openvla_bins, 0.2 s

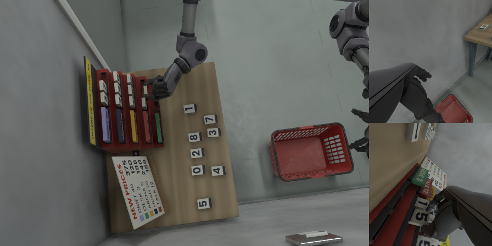R -135 -119 1052, -97 19 16, 11 91 -41, 18, tips 16 21 125, 22 66 126, 5 44 66, -12 42 58, -28 39 53. L 552 20 931, -6 4 100, 3 -100 4, 96, tips 15 12 123, 26 -105 124, 5 -106 125, -16 -106 122, -40 -102 103. Base. Camera 1101, 0 -22 -98

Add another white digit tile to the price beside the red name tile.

126 130 129 136 138 125 10 128 128 128 128 128 128 128 128 128 128 128 128 128 128 128 128 128 128 128 128 128 255 128 128 128 128 128 128 128 128 128 128 128 128 128 128 128 128 128 128
